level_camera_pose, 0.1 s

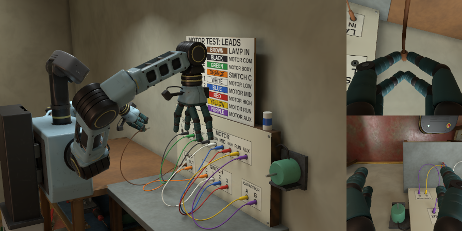R 46 307 1248, 0 100 0, -47 0 88, 112, tips 19 -66 131, 19 66 131, -19 66 131, -19 -66 131. L -150 452 1977, 51 65 57, -74 -1 67, 6, tips 18 11 130, 19 -12 131, -19 -6 129, -19 6 129. Base. Camera 691, -1 20 98, 100 3 0
R512577562500600500453500588112t500500500i500500500m500500500r500500500 L463613744551565557426499567006t500500500i500500500m500500500r500500500 B500500500

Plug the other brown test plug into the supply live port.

L474611734562565544442500582000t500492496i500514494m500508496r500493496
